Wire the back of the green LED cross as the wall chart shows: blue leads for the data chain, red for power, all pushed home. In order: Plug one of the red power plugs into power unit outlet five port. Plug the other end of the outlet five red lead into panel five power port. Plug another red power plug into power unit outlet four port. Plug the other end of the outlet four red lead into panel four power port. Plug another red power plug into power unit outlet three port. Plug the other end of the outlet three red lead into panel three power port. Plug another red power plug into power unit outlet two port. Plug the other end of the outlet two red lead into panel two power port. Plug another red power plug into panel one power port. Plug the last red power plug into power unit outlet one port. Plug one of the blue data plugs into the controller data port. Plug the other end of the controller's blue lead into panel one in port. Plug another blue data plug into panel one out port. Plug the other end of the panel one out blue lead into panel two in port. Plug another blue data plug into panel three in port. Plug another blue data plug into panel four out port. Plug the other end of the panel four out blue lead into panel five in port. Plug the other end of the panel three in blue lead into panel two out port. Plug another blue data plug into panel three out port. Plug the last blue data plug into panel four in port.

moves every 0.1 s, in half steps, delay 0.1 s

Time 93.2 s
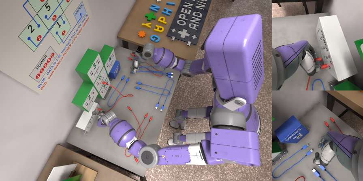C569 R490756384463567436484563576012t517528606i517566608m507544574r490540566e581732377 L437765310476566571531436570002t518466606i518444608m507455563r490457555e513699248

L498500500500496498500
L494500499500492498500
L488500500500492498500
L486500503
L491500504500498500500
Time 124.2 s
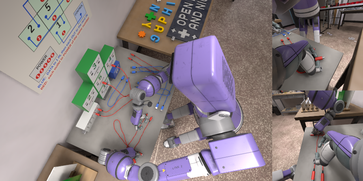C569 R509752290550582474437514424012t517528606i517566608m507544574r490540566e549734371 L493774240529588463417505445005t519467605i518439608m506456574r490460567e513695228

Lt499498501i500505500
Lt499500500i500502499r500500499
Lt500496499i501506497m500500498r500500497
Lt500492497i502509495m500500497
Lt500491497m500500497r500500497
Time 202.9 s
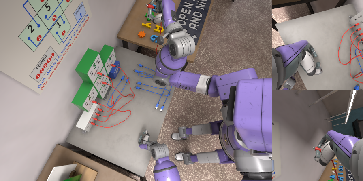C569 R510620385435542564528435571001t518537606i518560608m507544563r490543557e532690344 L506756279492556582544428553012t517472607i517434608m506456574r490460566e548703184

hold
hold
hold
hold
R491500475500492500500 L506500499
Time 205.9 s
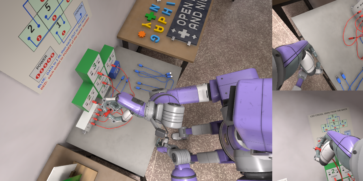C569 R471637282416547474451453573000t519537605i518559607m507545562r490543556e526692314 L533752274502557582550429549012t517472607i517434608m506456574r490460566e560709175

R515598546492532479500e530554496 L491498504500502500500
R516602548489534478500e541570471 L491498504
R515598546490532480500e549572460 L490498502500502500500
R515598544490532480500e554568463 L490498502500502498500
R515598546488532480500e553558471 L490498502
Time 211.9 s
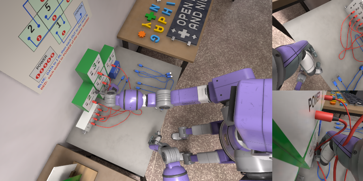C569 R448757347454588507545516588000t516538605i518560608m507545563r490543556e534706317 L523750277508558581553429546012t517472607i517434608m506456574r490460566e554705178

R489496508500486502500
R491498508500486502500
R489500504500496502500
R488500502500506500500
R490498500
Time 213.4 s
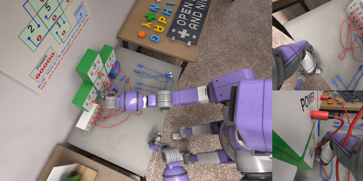C569 R447757348449585513549516586000t515539605i518560608m507545562r490544556e534707316 L524750277508558581553429546012t517472607i517434608m506456574r490460566e554705178

R488494511501486504500
R488498511502486502500
R489500506502496502500
R489500504500506500500
R488498502
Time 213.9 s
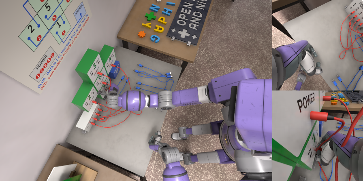C569 R447757348447584510543516589000t514539605i518560608m507545562r490544556e537711317 L524750277508558581553429545012t517472607i517434608m506456574r490460566e554705178

R489496504500502500500
hold
hold
R496498503496488493500
R502498500493480487500
R502500500496484491500
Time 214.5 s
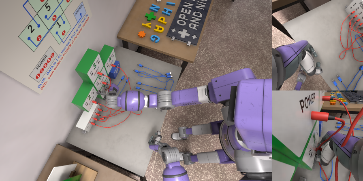C569 R447757348449585509542516589000t514539605i518560608m507545562r490544556e536710317 L523750277508558581553428546012t517472607i517434608m506456574r490460566e554706178

hold
R500498500500498498500
hold
hold
Rt503515490i503484490
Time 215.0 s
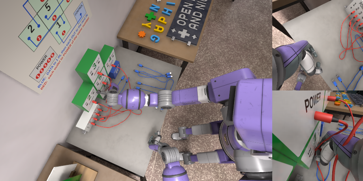C569 R448757348452588504537516592000t516538605i518560608m507545562r490544556e537711318 L523750277508558581553428546012t517472607i517434608m506456574r490460566e554706178

Rt501506497i501494497
Rt500499500i499500500
Rt500499500i499501500
Rt500498500i500502500
Rt500497500i500502500
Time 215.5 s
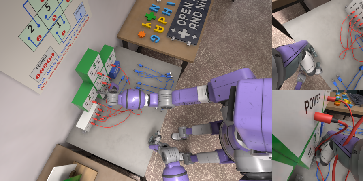C569 R448757348452588504537516592002t516537606i518562608m507545562r490544556e537711318 L523750277508558581553428546012t517472607i517434608m506456574r490460566e554705178

Rt500493501i499505499m500499502r500499502
Rt501492502i499505499m500499505r500498505
Ri499503500m500499506r500497506
Rt501497500m500500506r500498507
Rt501499499i500499500m500500506r500499505
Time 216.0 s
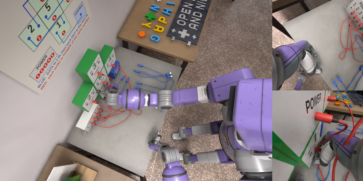C569 R448757348452588504537516592012t517529607i517567608m507544568r490541561e537711318 L523750277508558581553428546012t517472607i517434608m506456574r490460566e554706178

Ri500499500m500499505r500500504
Rr500500502
R505496497
R509490496m499500502
R513486495
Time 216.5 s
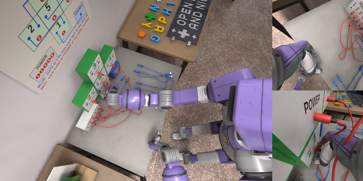C569 R449756348452588504537516592012t517528606i517566608m507543574r490540566e537711318 L523750277508558581553428546012t517472607i517434608m506456574r490460566e554706178

R511486496m500500501
R509494496
hold
R500500500
hold
hold
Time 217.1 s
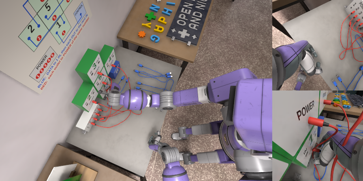C569 R451754347452588504537516592012t517528606i517566608m506543575r490540566e540714318 L523750277508558581553428546012t517472607i517434608m506456574r490460566e554705178

hold
R499510504501502504500
R499520506504504507500
R499518504
R500508502501500504500
hold
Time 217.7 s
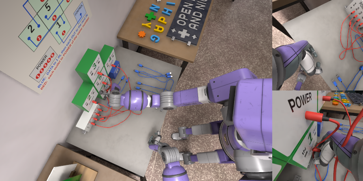C569 R450757348449586506538516591012t517528606i517566608m506543575r490540566e540714318 L523750277508558581553428546012t517472607i517434608m506456574r490460566e554706178

R500500500500500500500
hold
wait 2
Rt500503500i500497500
Rt500505500i500495500
Ri501495500
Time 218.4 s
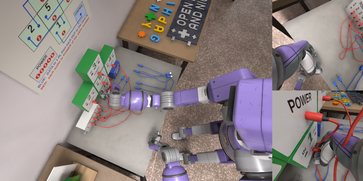C569 R450757348449586506537517591011t517528606i517566608m506543575r490540566e540715318 L523750277508558581553428546012t517472607i517434608m506456574r490460566e554705178

Ri501495500
Ri501495500
Rt500501500i500495500
Rt500502500i500499500
hold
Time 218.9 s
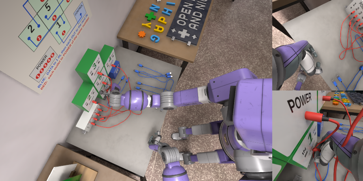C569 R450757348449586506537517591003t517533606i518558608m506543575r490540566e540715318 L523750277508558581553428546012t517472607i517434608m506456574r490460566e554705178

Rt501502499i501496498m500500499
Rt501504497i501492496m500500497r500500497
Rt501507496i502490495
Rm500500497r500500497
R500500500t501508497i502491496m500500497r500500497
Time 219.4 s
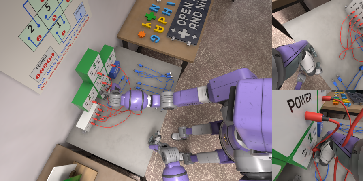C569 R450757348449586505537517591001t518534606i519557608m507543572r490540564e540715318 L523750277508558581553428546012t517472607i517434608m506456574r490460566e554706178

Rm500500497
Rm500500497r500500497
Rt500508496m500500497r500501497
hold
Rt501510495i501489493m500500497r500501498
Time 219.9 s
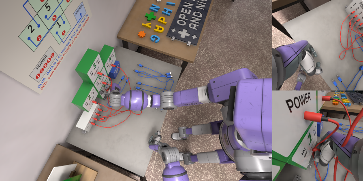C569 R450757348449586506538517591000t518535606i520557608m507543568r490541559e541715318 L523750277508558581553428546012t517472607i517434608m506456574r490460566e554705178

R498500500500502498500t502516491i503483489r500501498
R498500500497504496500t503520488i504480486m500501498
R494498501497506496500t503521487i505480485m500501498r500501499
R490498502500506498500i505479485
R489498504500508500500m500501499r500501499
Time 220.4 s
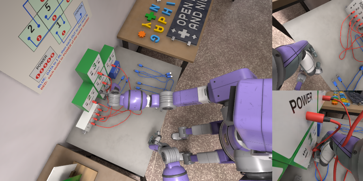C569 R450757348451587506540517590000t517535606i518557608m507544564r490542557e539713317 L523750277508558581553428546012t517472607i517434608m506456574r490460566e554705178

R487498505500508500500m500501499
R484498503500510500500
R486498503500510500500
R487496505500502500500
R487496509500492502500
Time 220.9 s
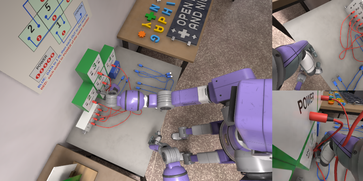C569 R449757348452587510547517586001t515536605i518557609m507545563r490543556e535708316 L524750277508558581553429546012t517472607i517434608m506456574r490460566e554706178

R488498511501486504500
R490500510501488504500
R487502507500498500500
R486502503500506498500
R488498502500506500500
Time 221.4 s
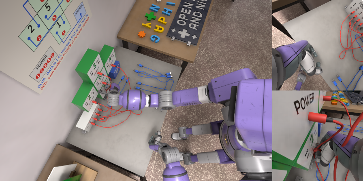C569 R449757348451587507542517589001t515536605i518557609m507545563r490543556e537711317 L524750277508558581553429545012t517472607i517434608m506456574r490460566e554705178

hold
R489498504
hold
hold
R496498503500494502500
R504500499500490502500
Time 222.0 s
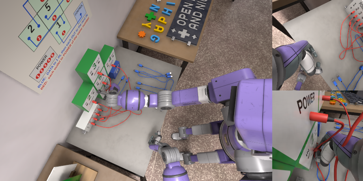C569 R449757348451587508544517588000t515536605i518557609m507545563r490543556e536710317 L524750277508558581553429546012t517472607i517434608m506456574r490460566e554706178

R504500499
R502500500500496500500
Rt503519488i504481486
R500500500500500500500t502515491i503485490m500500499r500500499
Rt501510495i502489494
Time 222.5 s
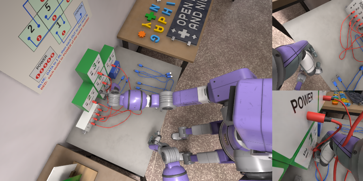C569 R450757348450586505539517590001t517535606i518556609m507545563r490543556e539713317 L523750277508558581553428546012t517472607i517434608m506456574r490460566e554705178

Rt500503498i500496498
Rt500499500i499500500m500500501r500500501
Rt500499500i500501500m500500501r500500501
Rt500498500i500502500
Rt500497500i500502499
Rt500494500i499507499m500499502r500499502
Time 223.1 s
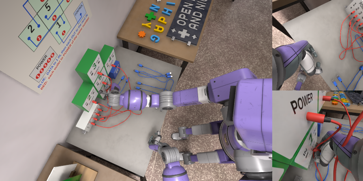C569 R450757348450586506540517590003t516534606i518559609m507545563r490543556e539713317 L523750277508558581553428546012t517472607i517434608m506456574r490460566e554705178

Rt501493500i499509499m500499505r500499505
Rt501497500i499506499m500500506r500499505
Ri500502500m500500506r500499505
R500498500m500500506r500499505
R507490496m500499505r500499504
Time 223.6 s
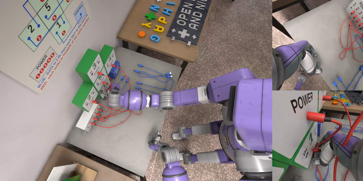C569 R450757348450586506539517590013t517527606i517567608m507544569r490542561e539713317 L523750277508558581553428546012t517472607i517434608m506456574r490460566e554706178

R519484492r500499503
R530478488
R540472484
R553472477
R562476475
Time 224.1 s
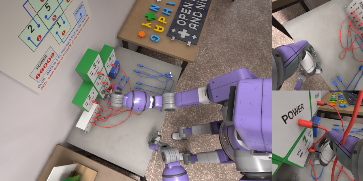C569 R456752346450586506539517590012t517528606i517567608m507543574r490540566e544719316 L523750277508558581553428545012t517472607i517434608m506456574r490460566e554705178

R570480472e552540496
R575480468
R577482468
R571484469
R553488479
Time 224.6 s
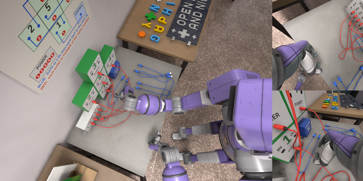C569 R474746338450586505539517590012t517528606i517567608m507543574r490540566e558729314 L523750277508558581553428545012t517472607i517434608m506456574r490460566e554705178

R532494487
R515498493
hold
hold
hold
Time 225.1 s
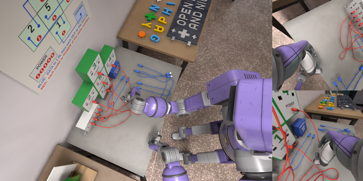C569 R482744335450586506539517590012t517528606i517567608m507543574r490540566e564732312 L523750277508558581553428546012t517472607i517434608m506456574r490460566e554705178

R491500504506500507500
R481502506511502514500
R471502510518502521500
R466502511522502526500
R462502512522502530500e507504515
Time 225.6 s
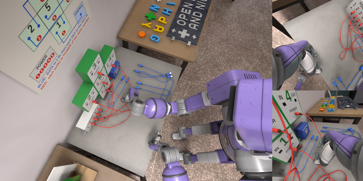C569 R477744337441579514539512591012t517528606i517567608m507543574r490540566e565732313 L523750277508558581553428546012t517472607i517434608m506456574r490460566e554705178

R462502512520502531500e504502528
R460504512520500529500e495498538
R460504512519500523500e488492539
R460504514516500517500e478486533
R458504515510500510500e471482520
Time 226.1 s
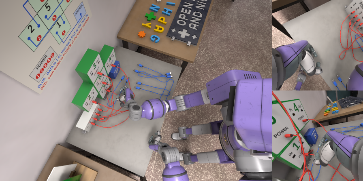C569 R466745340424559528538505592012t517528606i517567608m507543574r490540566e564732320 L523750277508558581553428546012t517472607i517434608m506456574r490460566e554706178

R460504514505500505500
R458504515505500503500
R460504514505500503500
R462504512505500503500
R471502508
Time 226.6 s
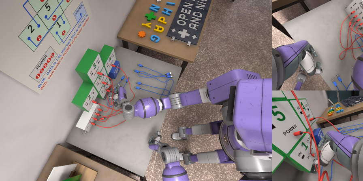C569 R455746344422554531538501592012t517528606i517567608m507543574r490540566e556727322 L523750277508558581553428546012t517472607i517434608m506456574r490460566e554706178

R483502506502500500500
R493500504
hold
hold
hold
R491506504
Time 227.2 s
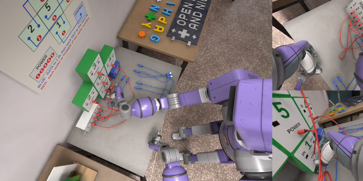C569 R452746345422553532538500592012t517528606i517567608m507543574r490540566e552725321 L523750277508558581553428546012t517472607i517434608m506456574r490460566e554706178

R481510506
R475512507
R479512506
R487506505
hold
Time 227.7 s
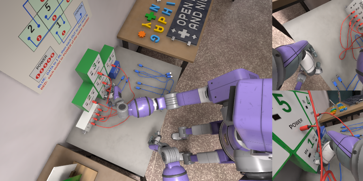C569 R447748347422553532538500592012t517528606i517567608m507543574r490540566e548722320 L523750277508558581553428546012t517472607i517434608m506456574r490460566e554706178

hold
hold
Rt500505500i500495500
hold
Ri500495500
Ri500495500
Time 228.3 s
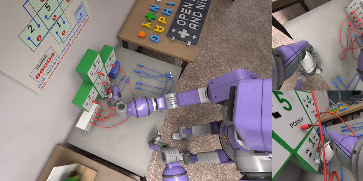C569 R447748347422553532538500592007t517531606i518563608m507543574r490540566e548721320 L523750277508558581553428546012t517472607i517434608m506456574r490460566e554706178

Ri501495500
Rt500501500i501495500
Rt500503500i501494500
Rt500503500i500495499
Rt500504500i500495499
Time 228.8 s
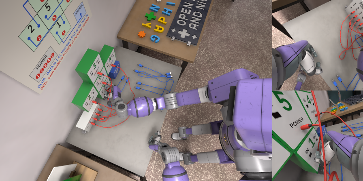C569 R447748347422554532538500592001t517534606i519556608m507543574r490540566e548721320 L523750277508558581553428546012t517472607i517434608m506456574r490460566e554706178

Rt500503500i500495499
Rt500503500i501495499
Rt500503500i501495498
Rt500505500
Rt500502499i500498498
Rt500504497i501495496m500500499r500500499
Rt501506496i502492495m500500497r500500497
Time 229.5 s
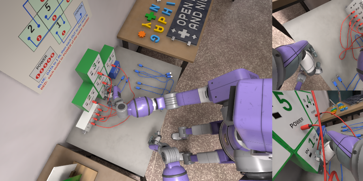C569 R447748347422553532538500592000t518538607i519552609m507543574r490540566e548721320 L523750277508558581553428546012t517472607i517434608m506456574r490460566e554706178

Rt501507496
Rm500500497r500500497
Rm500500497r500500497
Rm500500497
Rm500500497r500500497
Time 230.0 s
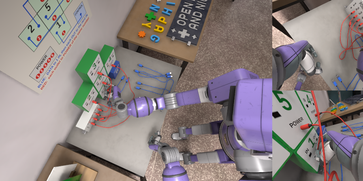C569 R447749347422554532538500592000t519538606i524550608m507544569r490541561e548721320 L523750277508558581553428546012t517472607i517434608m506456574r490460566e554706178

Rm500500497r500501497
Rm500500497
R499498494m500500497r500501498
R494496483r500501498
R493492475m500501498
R492492471r500501499
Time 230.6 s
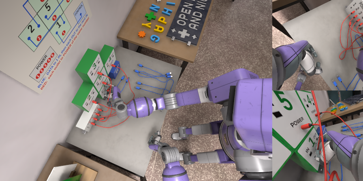C569 R446748346422554532538500592000t518538606i524550608m507544564r490542557e547721319 L523750277508558581553428546012t517472607i517434608m506456574r490460566e554706178

R497492474m500501499
R505496476499500496500
R519498482499500494500
R530498486496500491500
R534496487496500489500
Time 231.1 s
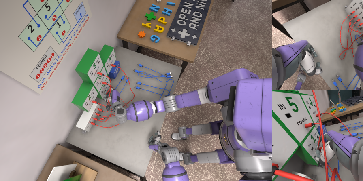C569 R447747339423555532538500593000t518538606i523550608m507545563r490543556e547721316 L523750277508558581553428546012t517472607i517434608m506456574r490460566e554705178

R534496487496500489500
R527498491496500493500
R513500495
hold
R500500500
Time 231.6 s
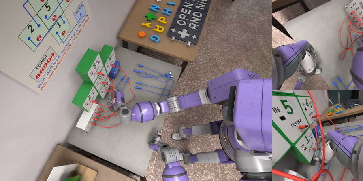C569 R454746337427562530538500593000t518538606i523550608m507545563r490543556e552725316 L523750277508558581553428546012t517472607i517434608m506456574r490460566e554706178

hold
hold
hold
Rt500506497i497495496
Rt500502498i497499497m500499503r500499502
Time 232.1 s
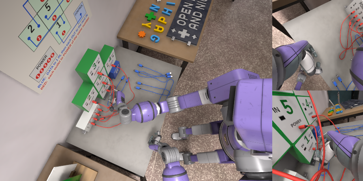C569 R454746337427562530538500593000t518538606i523550608m507545563r490543556e552725316 L523750277508558581553428546012t517472607i517434608m506456574r490460566e554706178

Rt499494501i495509499m500498507r500499505
Rt500490502i497514500m500500508r500498509
Rt500489502i497514500m499501507r500498508
Rt500494501m499500505r500499505
Rt500498499i500502500
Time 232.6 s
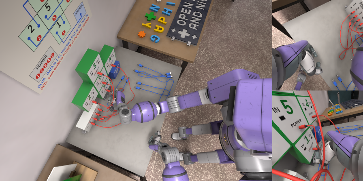C569 R454746337427562530538500593010t517529608i518564608m506544571r490540564e552725316 L523750277508558581553428546012t517472607i517434608m506456574r490460566e554706178

hold
hold
R504500497500500498500e499500506
R507502494
R509502494497500496500
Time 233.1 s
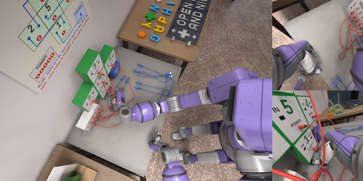C569 R455746336428562530538500593012t517527607i518566608m506543574r490540566e552725316 L523750277508558581553428546012t517472607i517434608m506456574r490460566e554706178

R513502495494500493500
R520500496492500489500
R527502494489500488500
R530502496487500488500
R526502499487498488500
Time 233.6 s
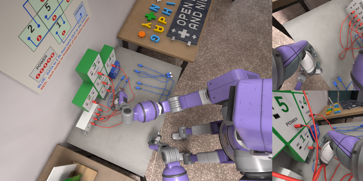C569 R460747335433570525538503593012t517527607i518566608m506543574r490540566e554726316 L523750277508558581553428546012t517472607i517434608m506456574r490460566e554706178

R521502504487498486500
R516506511485500487500
R509506514485500487500
R507506517487498488500
R506506519487498488500
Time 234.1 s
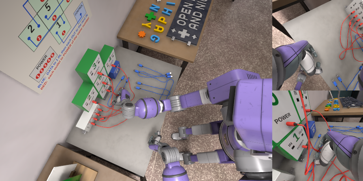C569 R465748336441579515538511592012t517527607i518566608m506543574r490540566e555727317 L523750277508558581553428546012t517472607i517434608m506456574r490460566e554706178

R508508519487498486500
R506506517487498486500
R507506515487498488500
R504504511
R501500504
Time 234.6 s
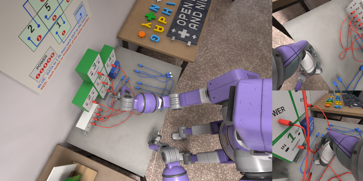C569 R467751340450586505537517591012t517527607i518566608m506543574r490540566e554726320 L523750277508558581553428546012t517472607i517434608m506456574r490460566e554706178

hold
hold
R502500512
R503502526
R504502538
R503502544
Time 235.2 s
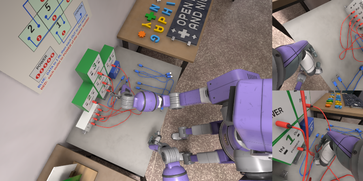C569 R467751343450586505537517591012t517527607i518566608m506543574r490540566e554726321 L523750277508558581553428546012t517472607i517434608m506456574r490460566e554706178

R494502542e498492529
R481504538
R469504531
R462504522
R462502506
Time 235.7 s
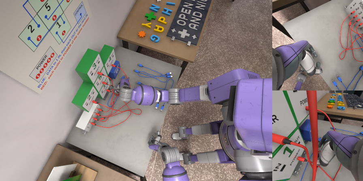C569 R464751353450586505537517591012t517527607i518566608m506543574r490540566e552724327 L523750277508558581553428546012t517472607i517434608m506456574r490460566e554705178

R464502493
R467504480
R472504473
R476504470
R480504473
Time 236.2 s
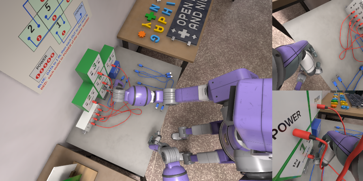C569 R455752351450586505537517591012t517527607i518566608m506543574r490540566e544718324 L523750277508558581553428546012t517472607i517434608m506456574r490460566e554705178

R488502480
R493502487t500501500
R496502493
hold
hold
